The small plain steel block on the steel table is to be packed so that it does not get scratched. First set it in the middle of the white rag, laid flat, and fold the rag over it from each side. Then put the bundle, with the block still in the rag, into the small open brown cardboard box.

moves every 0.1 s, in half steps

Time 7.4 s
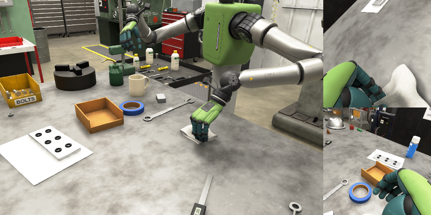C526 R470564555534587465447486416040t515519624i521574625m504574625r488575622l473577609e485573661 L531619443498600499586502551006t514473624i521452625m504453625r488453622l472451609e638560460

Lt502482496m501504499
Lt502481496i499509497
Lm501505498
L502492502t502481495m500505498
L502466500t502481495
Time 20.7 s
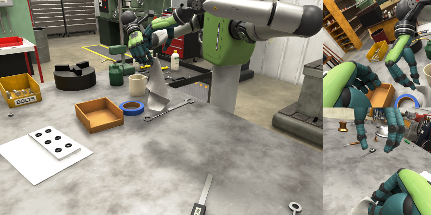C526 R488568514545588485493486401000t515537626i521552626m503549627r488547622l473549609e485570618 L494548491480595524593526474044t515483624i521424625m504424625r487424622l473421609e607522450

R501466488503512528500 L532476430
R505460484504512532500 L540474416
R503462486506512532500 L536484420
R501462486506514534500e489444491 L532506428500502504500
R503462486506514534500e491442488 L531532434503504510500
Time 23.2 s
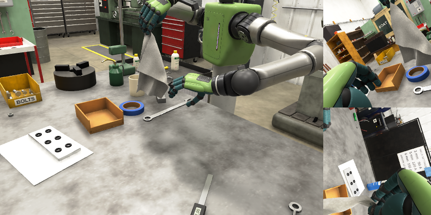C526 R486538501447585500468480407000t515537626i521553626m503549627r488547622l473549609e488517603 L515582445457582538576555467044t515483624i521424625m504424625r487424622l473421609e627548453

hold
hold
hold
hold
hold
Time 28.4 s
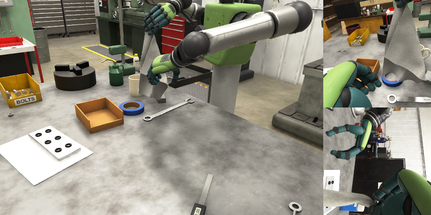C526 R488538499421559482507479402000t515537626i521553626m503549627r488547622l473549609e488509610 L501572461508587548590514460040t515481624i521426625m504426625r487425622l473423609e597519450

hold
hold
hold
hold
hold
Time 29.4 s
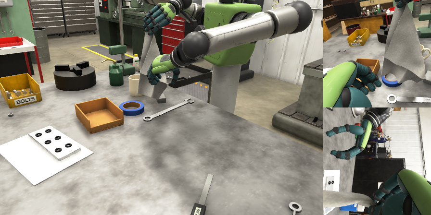C526 R488538499421559482507479402000t515537626i521553626m503549627r488547622l473549609e488509610 L501572461508587548590514460040t515481624i521426625m504426625r487425622l473423609e597519450

hold
hold
hold
hold
hold
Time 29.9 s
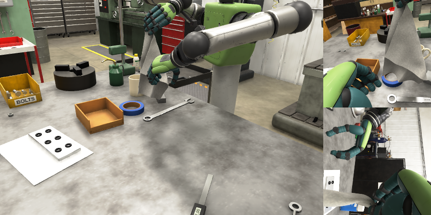C526 R488538499421559482507479402000t515537626i521553626m503549627r488547622l473549609e488509610 L501572461508587548590514460040t515481624i521426625m504426625r487425622l473423609e597519450

hold
hold
hold
hold
hold
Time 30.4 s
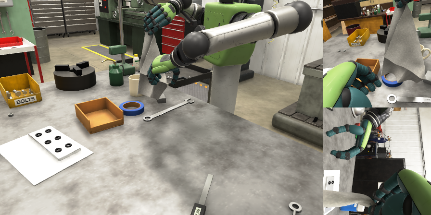C526 R488538499421559482507479402000t515537626i521553626m503549627r488547622l473549609e488509610 L501572461508587548590514460040t515481624i521426625m504426625r487425622l473423609e597519450

hold
hold
hold
hold
hold
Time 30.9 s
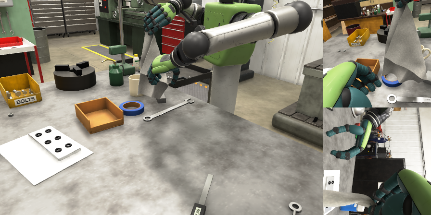C526 R488538499421559482507479402000t515537626i521553626m503549627r488547622l473549609e488509610 L501572461508587548590514460040t515481624i521426625m504426625r487425622l473423609e597519450

hold
hold
hold
hold
hold
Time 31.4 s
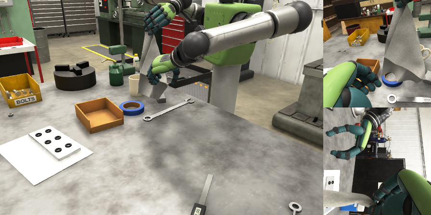C526 R488538499421559482507479402000t515537626i521553626m503549627r488547622l473549609e488509610 L501572461508587548590514460040t515481624i521426625m504426625r487425622l473423609e597519450

R500500500498498500500
R498500500486494497500
R496500502476490491500
R496500502469488490500
R496500500467488490500
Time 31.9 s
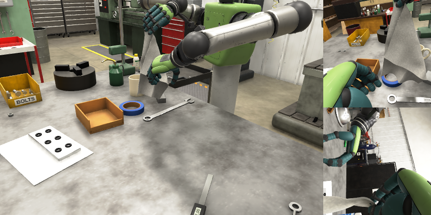C526 R488538499427559465512461409000t515537626i521553626m503549627r488547622l473549609e483516615 L501572461508587548590514460040t515481624i521426625m504426625r487425622l473423609e597519450

R496502498467488490500
R494502500467488490500e479562529
R494502500467488490500
R496502500471488489500
R498504500482492493500
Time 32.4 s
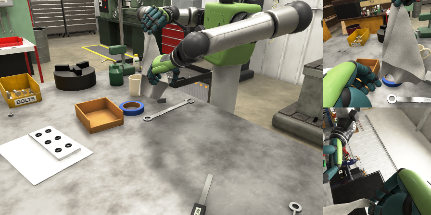C526 R487538498438553442516436425000t515537626i521553626m503549627r488547622l473549609e478534622 L501572461508587548590514460040t515481624i521426625m504426625r487425622l473423609e597519450

hold
hold
hold
hold
hold
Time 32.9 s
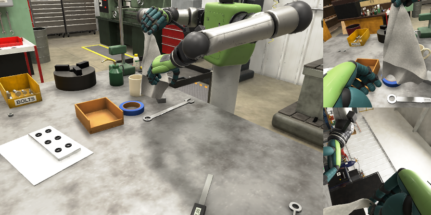C526 R488538498438552441516435426000t515537626i521553626m503549627r488547622l473549609e478537623 L501572461508587548590514460040t515481624i521426625m504426625r487425622l473423609e597519450

hold
hold
hold
hold
hold
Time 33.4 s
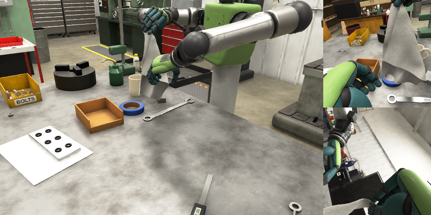C526 R488538498438552441516435426000t515537626i521553626m503549627r488547622l473549609e478537623 L501572461508587548590514460040t515481624i521426625m504426625r487425622l473423609e597519450

hold
hold
hold
hold
hold
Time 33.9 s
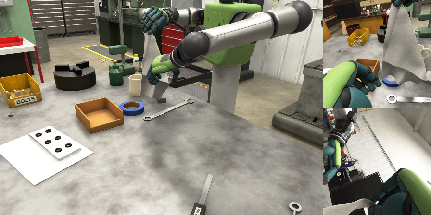C526 R488538498438552441516435426000t515537626i521553626m503549627r488547622l473549609e478537623 L501572461508587548590514460040t515481624i521426625m504426625r487425622l473423609e597519450

hold
hold
hold
hold
hold
hold
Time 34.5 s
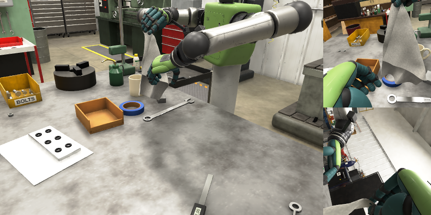C526 R488538498438552441516435426000t515537626i521553626m503549627r488547622l473549609e478537623 L501572461508587548590514460040t515481624i521426625m504426625r487425622l473423609e597519450

L489518523502496504500
L480536545505494510500
L477542555505494512500
L477542553505492514500
L477538553505492512500
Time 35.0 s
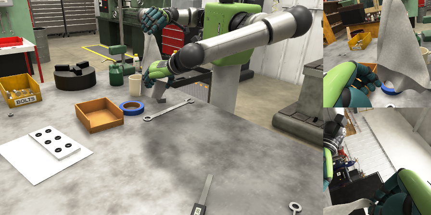C526 R488538498438552441516435426000t515537626i521553626m503549627r488547622l473549609e478537623 L496580472498586551591523465040t515481624i521426625m504426625r487425622l473423609e598523449

L481532551503494510500
L483520551
L486510545
L484504539
L482502531
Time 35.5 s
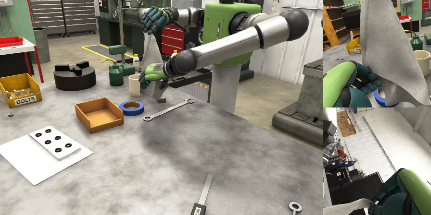C526 R488538498438552441516435426000t515537626i521553626m503549627r488547622l473549609e478537623 L491585485493585552590527467040t515481624i521426625m504426625r487425622l473423609e595525449

L477498517
L470494506
L470492496
L470488494
L474482491
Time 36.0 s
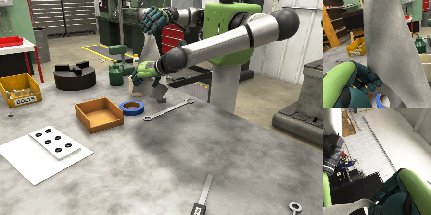C526 R488538498438552441516435426000t515537626i521553626m503549627r488547622l473549609e478537623 L484583487493585552590527467040t515481624i521426625m504426625r487425622l473423609e588525450

L475478489
L477476489
L479478489
L488486495
L496496498
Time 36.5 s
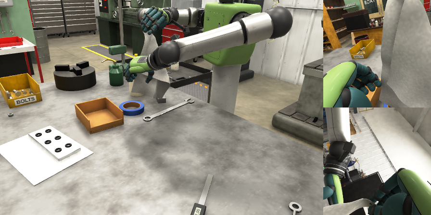C526 R488538498438552441516435426000t515537626i521553626m503549627r488547622l473549609e478537623 L478578484493585552590527467040t515481624i521426625m504426625r487425622l473423609e583523450

hold
hold
hold
hold
hold
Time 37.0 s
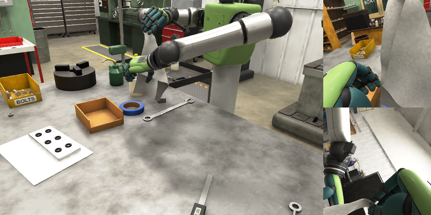C526 R488538498438552441516435426000t515537626i521553626m503549627r488547622l473549609e478537623 L478578484493585552590527467040t515481624i521426625m504426625r487425622l473423609e583523450

hold
hold
hold
hold
hold
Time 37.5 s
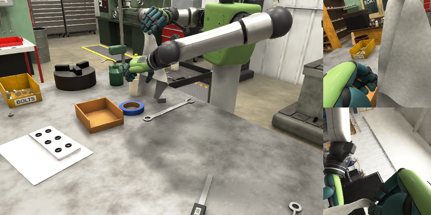C526 R488538498438552441516435426000t515537626i521553626m503549627r488547622l473549609e478537623 L478578484493585552590527467040t515481624i521426625m504426625r487425622l473423609e583523450

hold
hold
hold
hold
hold
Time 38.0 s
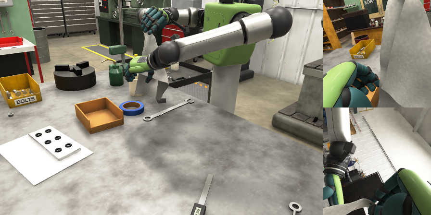C526 R488538498438552441516435426000t515537626i521553626m503549627r488547622l473549609e478537623 L478578484493585552590527467040t515481624i521426625m504426625r487425622l473423609e583523450

hold
hold
hold
hold
hold
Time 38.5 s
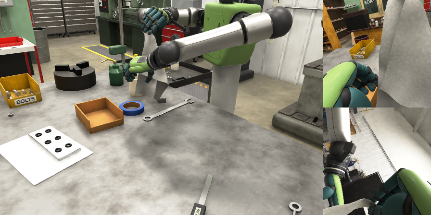C526 R488538498438552441516435426000t515537626i521553626m503549627r488547622l473549609e478537623 L478578484493585552590527467040t515481624i521426625m504426625r487425622l473423609e583523450

hold
hold
hold
hold
hold
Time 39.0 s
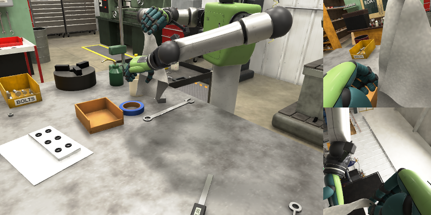C526 R488538498438552441516435426000t515537626i521553626m503549627r488547622l473549609e478537623 L478578484493585552590527467040t515481624i521426625m504426625r487425622l473423609e583523450

hold
hold
hold
hold
hold
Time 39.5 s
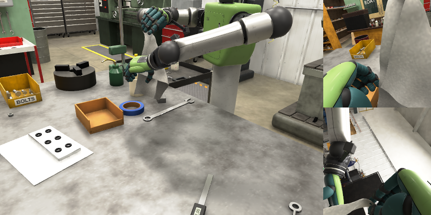C526 R488538498438552441516435426000t515537626i521553626m503549627r488547622l473549609e478537623 L478578484493585552590527467040t515481624i521426625m504426625r487425622l473423609e583523450

L494522498490494499500
L488542495480488497500
L490544501480488497500
L492540506484492499500
L499536514492496498500
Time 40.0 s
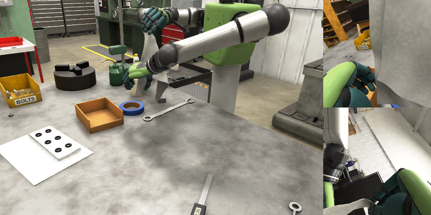C526 R488538498438552441516435426000t515537626i521553626m503549627r488547622l473549609e478537623 L476587484491591540593522471040t515481624i521426625m504426625r487425622l473423609e581521451

L501530518
L501516514
L500504504
hold
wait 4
Lt500495500i500504500m500504500r500506500l500504500
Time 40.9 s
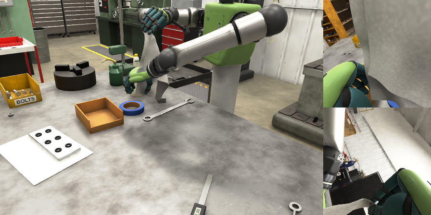C526 R488538498438552441516435426000t515537626i521553626m503549627r488547622l473549609e478537623 L476591486491592539593521471040t515481624i521426625m504426625r487425622l473423609e580522451

hold
Lt500495500i500504500m500504500r500506500l500504500
Lt500496500i500504500m500504500r500506500l500504500
Lt500496500i500504500m500504500r500506500l500504500
Lt500496500i500504500m500504500r500506500l500505500
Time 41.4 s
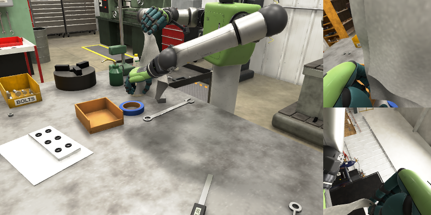C526 R488538498438552441516435426000t515537626i521553626m503549627r488547622l473549609e478537623 L476591486491592539593521471026t515473624i521432625m504432625r487435622l473430609e580522451

Lt500496500i500504500m500504500r500506500l500505500
Lt500496500i500504500m500504500r500506500l500505500
Lt500496500i500504500m500504500r500506500l500505500
Lt500496500i500504500m500504500r500506500l500505500
Lt500496500i500504500m500504500r500506500l500505500
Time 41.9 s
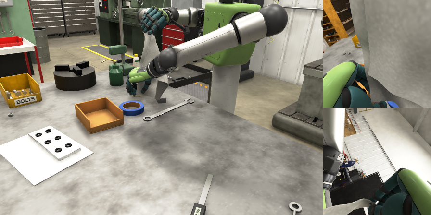C526 R488538498438552441516435426000t515537626i521553626m503549627r488547622l473549609e478537623 L476591486491592539593521471014t515467624i521439625m504439625r487445622l473438609e580522451

Lt500496500i500505500m500504500l500505500
Lt500496500i500505500m500504500r500506499l500506500
Lt500496500i500505500m500504500l500506500
Lt500495500i500505500m500504500l500506500
Lt500495500i500505500m500504500r500501500l500506500
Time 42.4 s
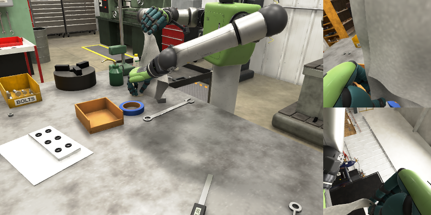C526 R488538498438552441516435426000t515537626i521553626m503549627r488547622l473549609e478537623 L476591486491592539593521471001t515461624i521446626m504445625r487453621l472447610e580522451

Lt500495500i500506499m500505500
Lt500493500i500507499m500505500
Lt500496499m500506499
Lt500494498i499504499m500502499
Lt500488496i498507498m500504498
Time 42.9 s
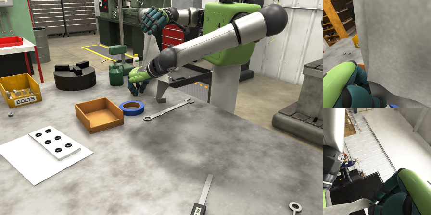C526 R488538498438552441516435426000t515537626i521552626m503549627r488547622l473549609e478537623 L476591486491592539593521471000t515463626i522448626m504448626r487453621l472451610e580522451

Lt501483495i498508497m500504498
Lt501481494i499510496m501505497
hold
hold
Lm500505498
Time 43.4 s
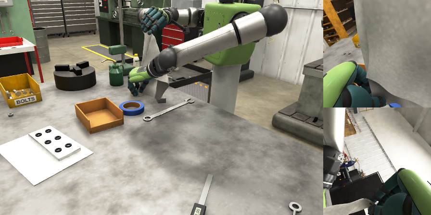C526 R488538498438552441516435426000t515537626i521552626m503549627r488547622l473549609e478537623 L476591486491592539593521471000t515461626i522447626m504448626r487453621l472451610e580522451

hold
hold
hold
hold
hold
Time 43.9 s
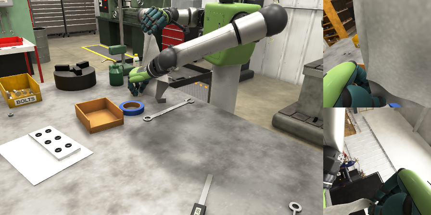C526 R488538498438552441516435426000t515537626i521552626m503549627r488547622l473549609e478537623 L476591486491592539593521471000t515461626i522447626m504448626r487453621l472451610e580522451

hold
hold
hold
hold
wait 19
R510494501502502498500 L525492479494496498500
